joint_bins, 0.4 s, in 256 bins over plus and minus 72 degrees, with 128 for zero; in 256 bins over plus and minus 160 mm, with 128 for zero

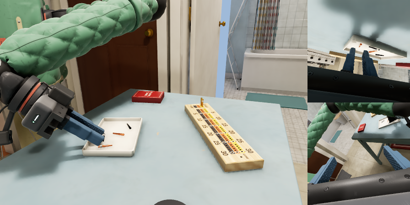R joints 50 35 -22 120 -73 78 1, 647 -87 1058, -4 92 -38, 93 -11 -36, 110. L joints 99 30 -109 90 -115 112 135, 882 255 833, 12 74 -66, -99 16 0, 18. Torso joints 483. Camera 1279 231 1038, -88 32 -35, 35 93 -3

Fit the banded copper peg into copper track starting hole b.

128 128 128 128 128 128 128 255 129 127 125 128 129 127 129 41 128
